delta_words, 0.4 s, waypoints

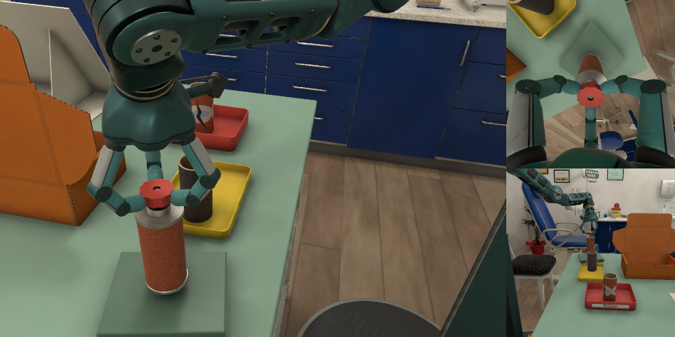R -99 302 373, -1 100 0, 26 0 -97, 33, tips 0 -25 136, 22 12 135, -22 12 136. Base. Camera 1320, 2 56 83, 100 -4 0

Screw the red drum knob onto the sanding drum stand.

R left 1 up 1 ccw 11 open 5t500497500i502501500m498501500 B500500500
